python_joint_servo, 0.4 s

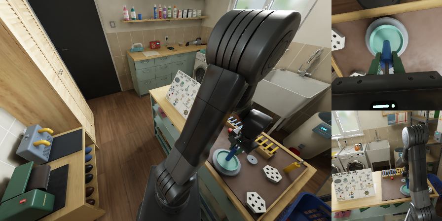R joints 46 24 109 0 47 -169, 260 -306 149, 0 0 -100, 84 54 0, 23. Torso joints 525. Base. Camera -87 10 712, 73 10 -68, 13 -99 0
arm.servo_j([0.810, 0.427, 1.903, -0.002, 0.814, -2.951])
arm.gripper.move(0.023)
torso.move(0.525)
base.move(0.000, 0.000, 0.000)

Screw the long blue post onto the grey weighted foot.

arm.servo_j([0.809, 0.449, 1.912, -0.001, 0.784, -2.968])
arm.gripper.move(0.014)
